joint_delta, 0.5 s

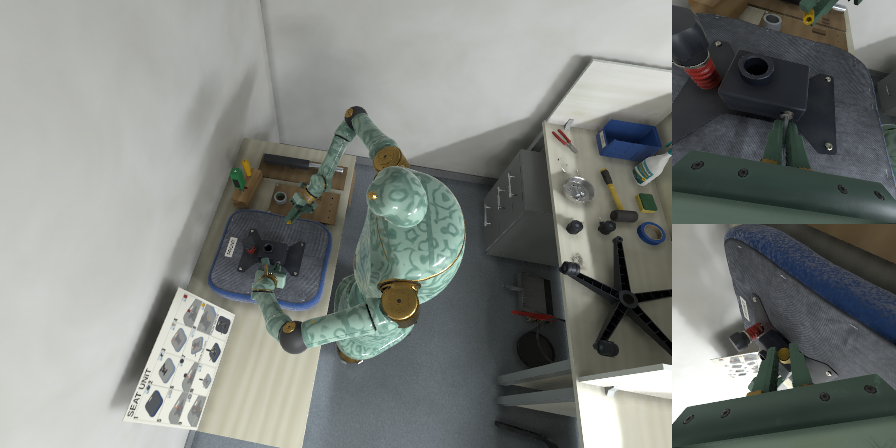R joints 62 69 -104 120 0 -25 2, 417 -219 139, 60 49 -63, -61 -22 -76, 17. L joints 80 18 -120 73 -40 34 -98, 455 -17 98, -10 -71 -70, -99 15 -1, 7. Torso joints 393. Base. Camera 263 524 1517, -3 -47 -88, -100 -2 4

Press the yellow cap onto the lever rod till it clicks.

R404431584491538479674483 L500501500501500500500493 B500500500
